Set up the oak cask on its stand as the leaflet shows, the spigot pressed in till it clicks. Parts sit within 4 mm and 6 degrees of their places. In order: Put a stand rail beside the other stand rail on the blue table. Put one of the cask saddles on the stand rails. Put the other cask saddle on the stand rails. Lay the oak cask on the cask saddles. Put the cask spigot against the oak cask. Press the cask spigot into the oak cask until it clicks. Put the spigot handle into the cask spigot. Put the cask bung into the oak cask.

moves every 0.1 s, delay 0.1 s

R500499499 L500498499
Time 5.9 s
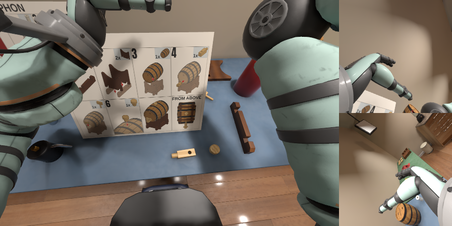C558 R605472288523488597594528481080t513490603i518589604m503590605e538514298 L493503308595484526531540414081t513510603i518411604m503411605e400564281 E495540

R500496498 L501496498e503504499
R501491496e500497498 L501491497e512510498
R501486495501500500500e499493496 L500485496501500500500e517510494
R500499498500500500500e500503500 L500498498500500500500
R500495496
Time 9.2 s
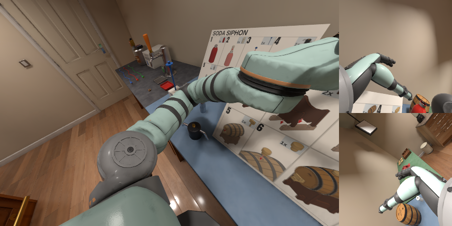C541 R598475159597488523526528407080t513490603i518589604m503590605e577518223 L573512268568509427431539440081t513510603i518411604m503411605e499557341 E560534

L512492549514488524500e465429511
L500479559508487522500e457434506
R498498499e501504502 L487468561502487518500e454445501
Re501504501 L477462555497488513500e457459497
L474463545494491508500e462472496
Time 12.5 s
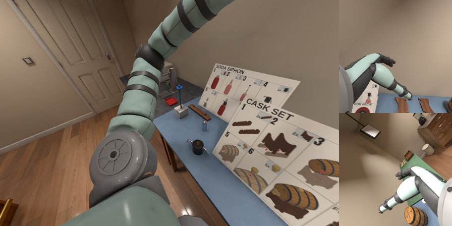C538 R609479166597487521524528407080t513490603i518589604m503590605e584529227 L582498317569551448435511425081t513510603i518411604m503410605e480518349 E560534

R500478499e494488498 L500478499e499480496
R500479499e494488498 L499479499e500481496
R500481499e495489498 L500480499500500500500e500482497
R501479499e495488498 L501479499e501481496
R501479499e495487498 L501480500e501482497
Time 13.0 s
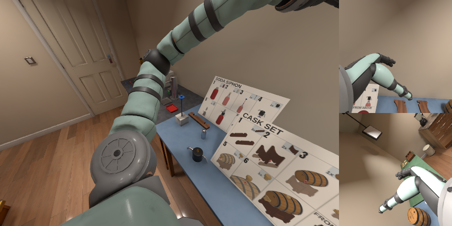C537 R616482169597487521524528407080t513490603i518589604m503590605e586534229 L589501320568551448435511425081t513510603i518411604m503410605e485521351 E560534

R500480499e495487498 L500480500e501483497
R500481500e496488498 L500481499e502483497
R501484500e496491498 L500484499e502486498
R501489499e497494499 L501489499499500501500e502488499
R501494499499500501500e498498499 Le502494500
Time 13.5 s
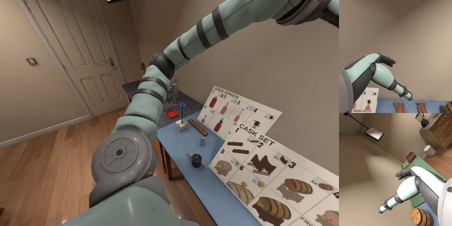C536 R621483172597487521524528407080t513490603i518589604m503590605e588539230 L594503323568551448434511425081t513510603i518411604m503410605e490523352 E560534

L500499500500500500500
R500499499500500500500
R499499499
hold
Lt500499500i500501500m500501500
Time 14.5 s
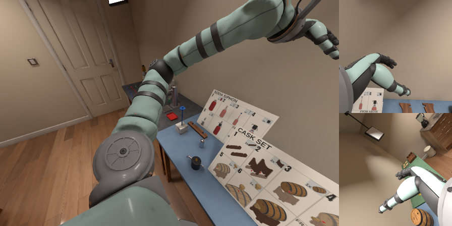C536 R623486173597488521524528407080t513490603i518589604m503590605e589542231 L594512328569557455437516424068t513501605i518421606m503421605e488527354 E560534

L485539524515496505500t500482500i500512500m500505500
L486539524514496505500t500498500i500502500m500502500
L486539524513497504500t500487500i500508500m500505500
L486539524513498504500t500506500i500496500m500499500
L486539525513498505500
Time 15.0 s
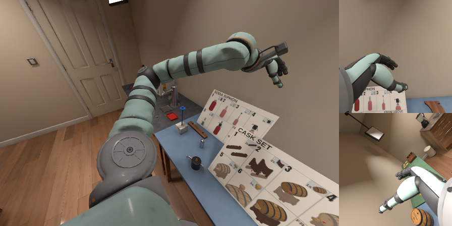C536 R623486173597488521524528407080t513490603i518589604m503590605e589542231 L586535343566571477440531426053t513492605i518427606m504425605e475534357 E560534

L486538525512499505500
L486539525511499505500
L485539526511499505500
L484538527511500505500
L484537526510501505500
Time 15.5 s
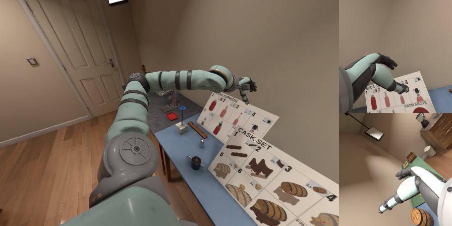C536 R623486173597488521524528407080t513490603i518589604m503590605e589542231 L579558359560580496439542433060t513497605i518424606m504424605e465539357 E560534

L484537526509501506500e489505499
L484537527509501507500e492504499
L483536527509501507500e493505499
L483537527509501507500
L483535527508501508500
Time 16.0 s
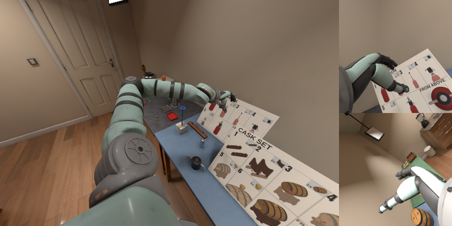C536 R623485173597488521524528407080t513490603i518589604m503590605e589541231 L569580375550586509432546443060t513497605i518424606m504424605e458541356 E560534

L482535527507502509500
L481536527507502510500
L480537526507502511500
L481536525506502512500
L482537524505501513500
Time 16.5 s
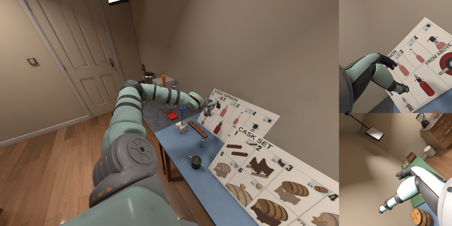C536 R622485172597488521524528407080t513490603i518589604m503590605e589540230 L559601391535591520422540452060t513497605i518424606m504424605e457545356 E560534

L482538523504500514500
L484540521503500516500
L486542518502499517500e525507503
L488542514501498517500
L492541511500497517500
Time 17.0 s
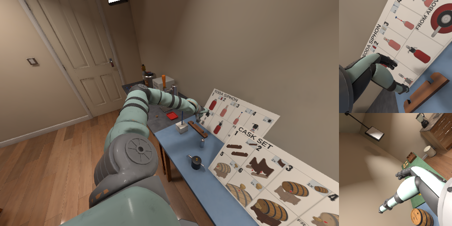C536 R623485172597488521524528407080t513490603i518589604m503590605e589541230 L549625404509596525413520455060t513497605i518424606m504424605e465550358 E560534

L495535506500497514500
L498525503500497509500
L499514500500498505500
hold
hold
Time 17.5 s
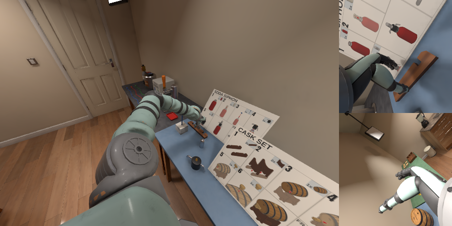C536 R623486173597488521524528407080t513490603i518589604m503590605e589541230 L546642408487596525413501451060t513497605i518424606m504424605e477558358 E560534

hold
L501509499t500502500i500499500m500501500
L502520499t500498500i500503500m500503500
L501524500
L499523501
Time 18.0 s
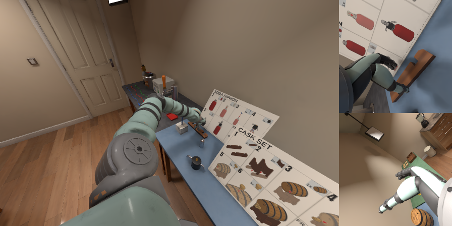C536 R623486173597488521524528407080t513490603i518589604m503590605e589541231 L547647408487596525413501451060t513497605i518424606m504425605e480561357 E560534

L499517500t500498500
L499510499t500491500i500505500m500504500
L499503499t500501500i500500499m500501500
Lt500494500i500504500m500503500
L499500498500500501500t500503499i500499500m500498500
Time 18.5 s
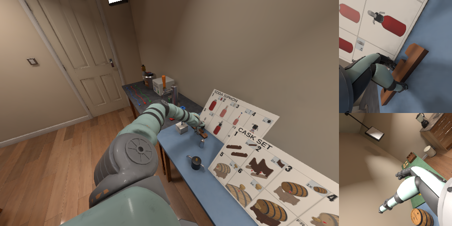C536 R623486172597488521524528407080t513490603i518589604m503590605e589541231 L546656409487596525413501451050t513491605i517428606m504429605e483568356 E560534

hold
hold
Lt500497500i501502500m500503500
Lt500494500i501505500m500505500
Lm500505500
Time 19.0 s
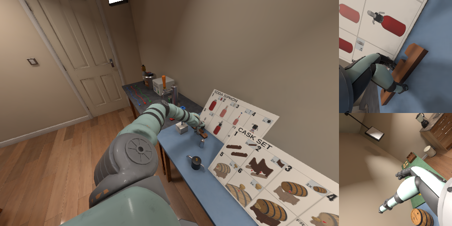C536 R623486173597488521524528407080t513490603i518589604m503590605e589541231 L547656409487596525413501451053t513493604i517428605m504428605e483568356 E560534

Lt500495500m500505500
Lt500496500i500505500m500505500
Lt500496500m500505500
Lt500496500m500505500
Lt500501500i501505500m500501500
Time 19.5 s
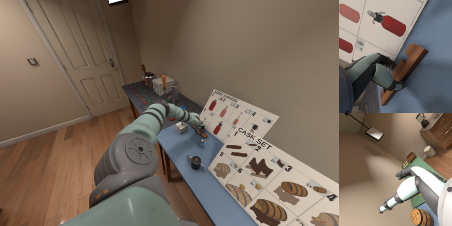C536 R623486173597488521524528407080t513490603i518589604m503590605e589541231 L547656409487596525413501451041t513486604i517430605m504435605e483568356 E560534

hold
Lm500500499
Li500505500
L498500498
hold
Li500505500
hold
Li501505500
Li501505500
hold
Li500505500
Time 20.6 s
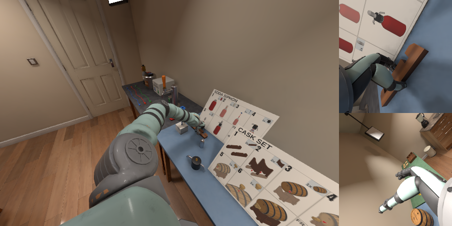C536 R623486173597488521524528407080t513490603i518589604m503590605e589541231 L547656409487596525413501451040t513487604i517434605m504436605e483568356 E560534

Li500505500
Li500505500
Li501506500
hold
Li501506499
Lt500496500i500504499
Lt500489499i500507499m500503500
Lt501482497i500511498m500505499
Lt501482496i500513497m500505499
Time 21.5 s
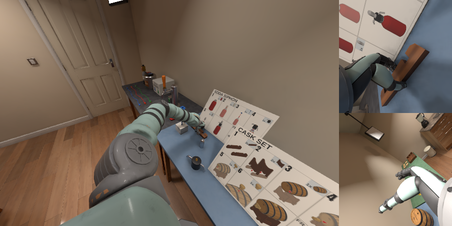C536 R623486173597488521524528407080t513490603i518589604m503590605e589541231 L547656409487596525413501451037t513487605i517437605m504436605e483568356 E560534

Lt501482496i500514497m500506499
hold
Lm500507498
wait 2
Rt500505501i500495501m500494500 L498497498
Rt500511501i500489501m500489500 L498492498
Rt500511501i500488501m500488500 L499481499t501485497i499512498m500505499
R499500498t500512500i500488500m500488500 L500471498t501488498i499510498m500504499
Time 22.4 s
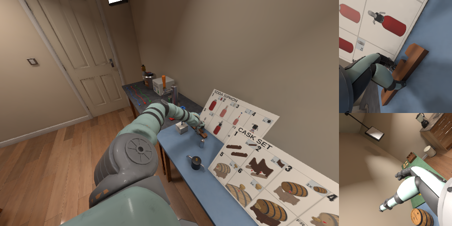C536 R623486173597488521524528407077t513494604i518584605m503584605e589541231 L546655409486596525413500451035t513485604i518438605m503437605e482567356 E560534

R499504501497499501500t500511500i500489500m500488500 L500464497504502500500
R500510506494498502500t500511500i500490500m500489500 L499462496507505501500t501486498i500511498m500505499
R503515513490497503500t501515499i500492499m500495499 L500458494510509501500t501483497i500512498
R507520521487497503500t500501500i500499500m500499500 L501455491513511500500t502481496i500513497m500506499
R511522527486496502500t500503500i500497500m500498500e499547497 L502453488514512499500
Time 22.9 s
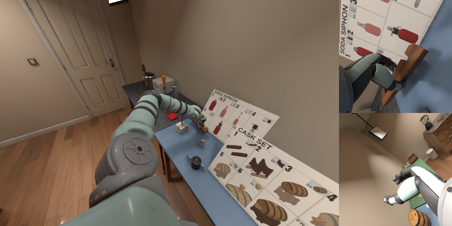C536 R623490177597493524525520405043t513512605i518567605m503568605e588547232 L546636408488593535409504458035t513486605i518438605m503437605e474556358 E560534

R515522530485495501500t501521495i500484497m500490498e505554485 L504451485513513498500
R519523532484494500500t499500500i500499500m500498500e508559473 L506450480511513496500
R520524534484493498500t500496500e506560464 L507452475510513494500
R519524534484492496500e505556455 L508454470509514493500
R518524533484492495500e505550447 L510458466507514493500
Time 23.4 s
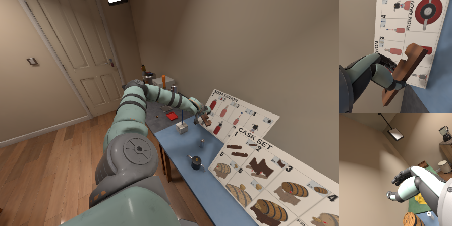C536 R632503195594502533533492406031t513519604i518562605m503564605e590576221 L549610400505582557403517483035t513486605i518438605m503438605e460544357 E560534

R516523531485491494500e500542450 L511463462505514492500
R514523528485490493500e495535455 L512467459503515492500
R511522525486489492500e493530457 L512473456501515492500
R508521522487489492500e492525456 L513477454500514492500
R505520518487488492500 L514481453499514492500
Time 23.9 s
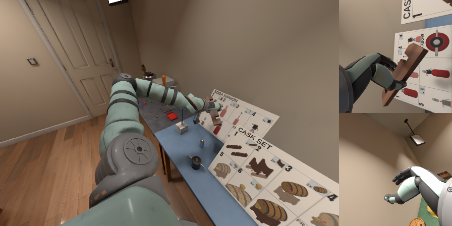C536 R640516213588503547544461419039t513513604i518565605m503566605e589598196 L557591379532574559406532511035t513486605i518438605m503438605e452537354 E560534

R502520514488488492500 L515484450498514492500
R499520510489488492500 L515487449497514493500
R497519508489487491500 L515489449496515494500
R495518506489487491500e489503448 L515493449496515494500e513508505
R493517505489487492500 L515495449495514495500
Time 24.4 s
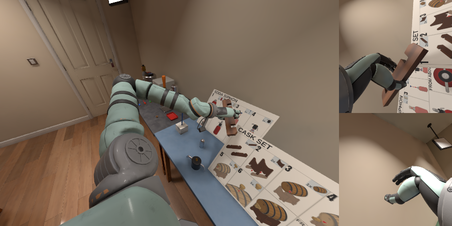C536 R641528222576503564552438441039t513513604i518565605m503566605e583607172 L565583352556570545417545533035t513486605i518438605m503438605e453538355 E560534

R492517503490487493500 L515496450495514495500
R490517501490487493500 L515497450495515495500
R488516500490486492500 L514498450495515496500
R488516499490486493500 L514499450495515497500t500481496
R488516498490486494500 L514500450494516497500
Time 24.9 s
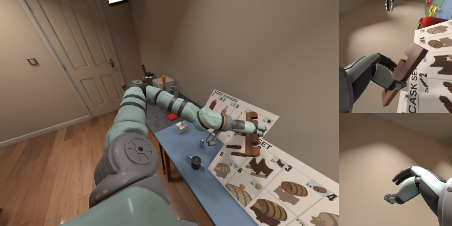C536 R636539225559508580552421469039t513513604i518565605m503566605e576605147 L574581324571567521433555550035t513486605i518438605m503438605e464546358 E560534

R487515498490485493500 L514501451494516497500
R485515497489485494500 L514502452495516498500
R485514497489485494500 L514502453495516498500e535517497
R486514497490485494500 L514502454494516499500
R486514497490485495500 L513502455495516499500
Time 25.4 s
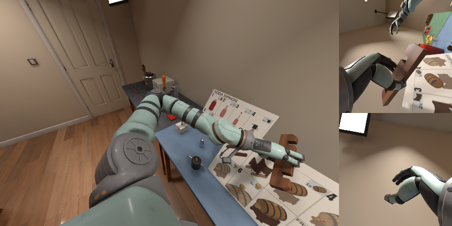C536 R628548224537519591547412500039t513513604i518565605m503566605e569593127 L583583296576565492452563561035t513486605i518438605m503438605e481558358 E560534

R485513497489486496500 L513501457495517499500
R485513498489486496500 L513501458495517500500
R486512498489485496500 L512501460496516500500
R487512499489485496500 L511500461496516500500
R488512500489485496500 L511499463496517500500
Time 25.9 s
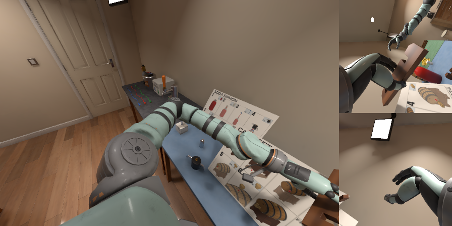C536 R620557223514536592535411529039t513513604i518565605m503566605e567576117 L590584272569562463473569567035t513486605i518438605m503438605e501565352 E560534

R489511500488486497500e508472498 L511499465497517501500
R489511501488486497500e510473501 L511498467497517501500
R490511502488486497500 L510496468497517501500
R491510504487486497500 L509495470498517501500
R492509505487487497500 L509494472499517501500
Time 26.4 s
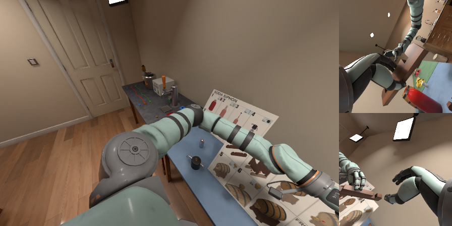C536 R614566223493555583518419556039t513513604i518565605m503566605e571561116 L597585251552560439494574567035t513486605i518438605m503438605e519567341 E560534

R495507505489489497500 L507494478499515501500
R496505504491491498500 L505494483499512501500
R496504504492493499500 L504494486500510500500
R496504504493494498500 L503494487500509500500
R497501503495496499500 L501496492
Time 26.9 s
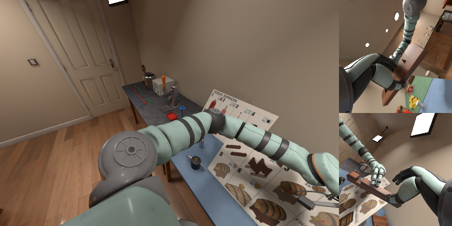C536 R611571225480571568503431572040t513513604i518565605m503566605e578551121 L600582239532560427511575566035t513486605i518439605m503438605e532564329 E560534

R498499501
L498498501500500500500
L498497501
hold
hold
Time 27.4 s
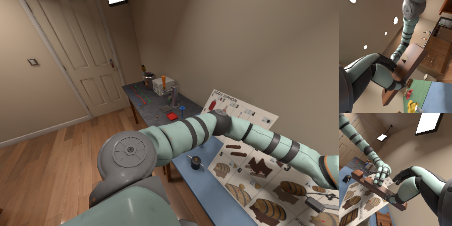C536 R611572226479574564500434575040t513513604i518565605m503566605e580551122 L601582237529560425513575565035t513486605i518439605m503438605e535563326 E560534

Lt502481496m501506498
R498497500 L498499501
R496497501 L498499502
R496497501 L498498502
hold
hold
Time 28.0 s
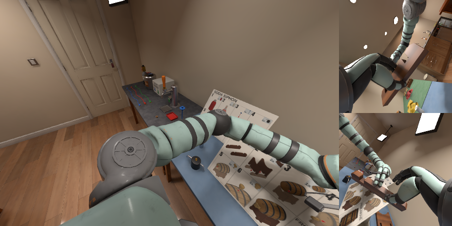C536 R610571226479574564500434575040t513513604i518565605m503566605e580550122 L601582237529560425513575565035t513486605i518439605m504438605e535563326 E560534

hold
E490500
E468499
E438498
E406497
E379496
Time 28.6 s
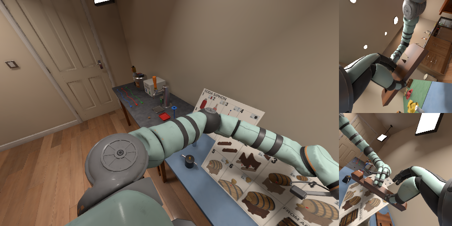C536 R610571239471574561491434575040t513513604i518565605m503566605e591550132 L599582249537560429506575566035t513486605i518439605m504438605e523563330 E554534

E359495
E347495
E344495
E350495
E365495
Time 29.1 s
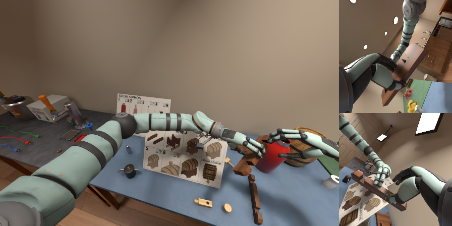C536 R574571312437574525442434549040t513513604i518565605m503566605e633550221 L559582312575560473459575552035t513486605i518439605m504438605e448563319 E511533

E389496
E419497
E453499
hold
hold
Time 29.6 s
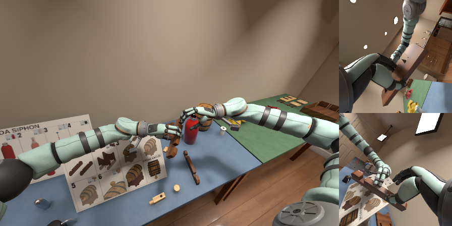C535 R516572339434574487425434510040t513513604i518565605m503566605e615551295 L504582331578560519437575522035t513486605i518439605m504438605e407564278 E478532

hold
hold
hold
hold
R494505497500500501500t500503500i500497500m500497500
R488511496499501501500t500505500i500495500m500495500
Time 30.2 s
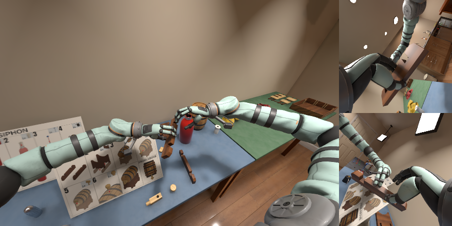C535 R513572340434574486425434508039t513513604i518565605m503566605e613551298 L501582332577560521437575520035t513486605i518439605m504438605e405564275 E476532

R484514496
R484515496500501500500t501513498i500492498m500496499
R486513496t500501500i500499500m500499500
R490509496t500509498i500493498m500496499
R495504496t499495501i500503501m500500501
